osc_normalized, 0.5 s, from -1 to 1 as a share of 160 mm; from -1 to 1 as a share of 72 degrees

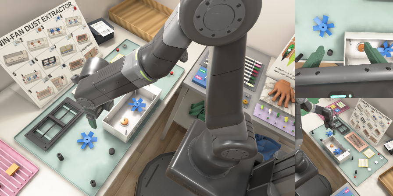R 472 107 134, 0 -1 -100, 11 -99 1, 93. Base. Camera 205 380 790, 21 -54 -82, -85 -51 12

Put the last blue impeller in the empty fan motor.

[0.139, 0.417, -0.187, -0.006, 0.001, 0.036, -0.69, 0.000, 0.000, 0.000]
